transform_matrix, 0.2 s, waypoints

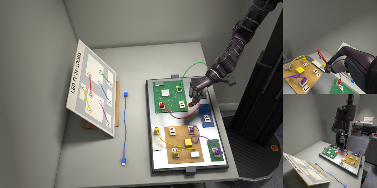R 406 -271 200, 52 -2 -85, 67 -60 43, 0, tips 13 33 105, 14 43 105, 6 38 53, -9 36 47, -18 35 42. Base. Camera 1019 -71 1040, -50 -38 -78, -55 83 -6
matrix: 0.524 0.673 0.522 0.406 0.797 -0.604 -0.021 -0.271 0.301 0.427 -0.853 0.200; gripper: 0.000; thumb: 0.013 0.033 0.105; index: 0.014 0.043 0.105; middle: 0.006 0.038 0.053; ring: -0.009 0.036 0.047; little: -0.018 0.035 0.042
base: 0.000 0.000 0.000

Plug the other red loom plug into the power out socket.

matrix: 0.557 0.633 0.537 0.427 0.711 -0.698 0.085 -0.269 0.429 0.334 -0.839 0.198; thumb: 0.015 0.054 0.097; index: 0.018 0.022 0.096
